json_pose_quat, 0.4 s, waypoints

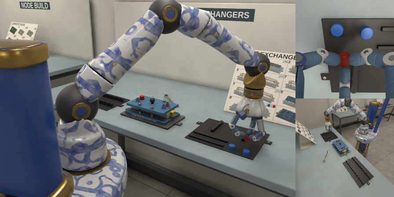R 329 -475 46, 1 -1 -100, 79 61 0, 15, tips 0 -16 132, 13 8 132, -13 8 133. Base. Camera -546 -354 496, 91 24 -35, 25 -97 -1
{"arm": {"position": [0.329, -0.475, 0.046], "rotation": [0.004, 0.441, 0.898, -0.003], "gripper": 0.015, "thumb": [0.000, -0.016, 0.132], "index": [0.013, 0.008, 0.132], "middle": [-0.013, 0.008, 0.133]}, "base": [0.000, 0.000, 0.000]}

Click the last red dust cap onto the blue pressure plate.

{"arm": {"position": [0.376, -0.392, 0.098], "rotation": [0.003, 0.441, 0.897, -0.003], "gripper": 0.000, "thumb": [0.000, -0.009, 0.127], "index": [0.003, 0.002, 0.126], "middle": [-0.004, 0.002, 0.126]}}
